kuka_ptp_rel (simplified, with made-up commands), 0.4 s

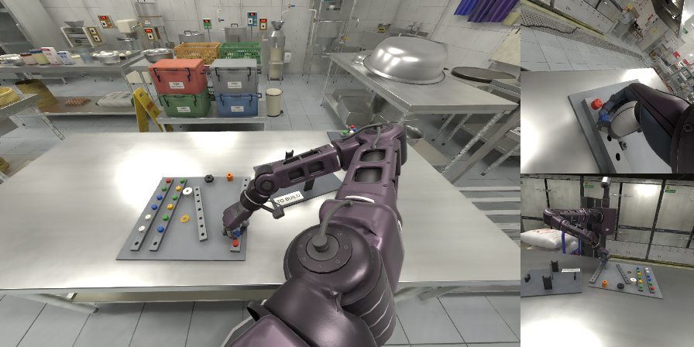R joints 57 92 -84 133 94 -35 -37, 308 -223 36, 3 3 -100, 40 92 4, 8, tips 14 29 104, 20 47 105, 4 50 104, -9 36 47, -18 35 43. Torso joints 606. Base. Head -52 44. Camera 97 -66 532, 44 -57 -70, -79 -61 0

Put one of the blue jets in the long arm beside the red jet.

PTP_REL {A1 0.74, A2 1.03, A3 1.10, A4 1.26, A5 0.74, A6 -1.23, A7 0.60}
GRIP(12.2)
SET_thumb({thumb_x -2.0, thumb_y -25.8, thumb_z 9.1})
SET_index({index_x 2.1, index_y 14.8, index_z 4.5})
SET_middle({middle_x 0.0, middle_y 13.4, middle_z 4.4})
